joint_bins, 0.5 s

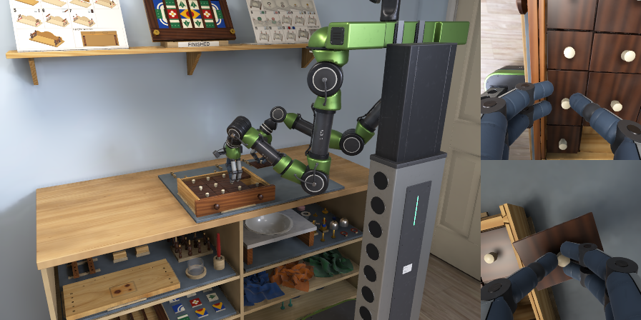R joints -45 28 85 16 -76 142, 515 224 129, 17 -3 -99, -16 -99 0, 3, tips 0 -11 146, 12 8 147, -12 9 147. L joints 48 -3 131 30 -99 141, 359 449 136, -1 0 -100, 100 -6 -1, 17, tips 0 18 146, 12 -16 146, -12 -17 146. Torso joints 676. Base. Camera -987 1109 723, 84 -43 -32, -46 -89 -1

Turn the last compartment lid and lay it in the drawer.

127 136 116 167 107 67 0 128 128 128 128 128 128 128 128 128 128 128 128 128 128 128 35 128 128 128 128 128 128 128 128 128 128 128 128 128
